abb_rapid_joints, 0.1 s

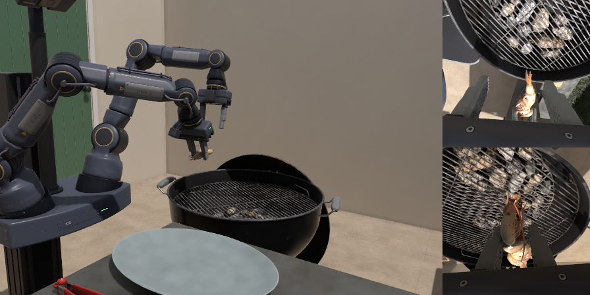R joints -35 53 11 62 -2 64 -54, 466 208 973, -6 44 -90, -99 -13 0, 30. L joints 25 8 13 82 -7 87 -94, 417 346 1048, 4 -24 -97, 99 15 0, 66. Torso joints 427. Camera 1160 -756 1255, -52 82 -21, 84 54 2
T_ROB_R: MoveAbsJ [-35.1,52.7,11.2,62.2,-2.3,64.1,-54.2], vmax, fine, tool0;
T_ROB_R: g_MoveTo 29.5;
T_ROB_L: MoveAbsJ [25.3,7.8,13.1,81.9,-7.3,87.0,-94.1], vmax, fine, tool0;
T_ROB_L: g_MoveTo 65.7;
Set_torso [427.1];

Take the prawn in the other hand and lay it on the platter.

T_ROB_R: MoveAbsJ [-33.2,48.4,6.8,67.2,-1.2,60.5,-50.1], vmax, fine, tool0;
T_ROB_R: g_MoveTo 22.6;
T_ROB_L: MoveAbsJ [28.5,7.7,11.1,76.8,-6.8,91.7,-99.9], vmax, fine, tool0;
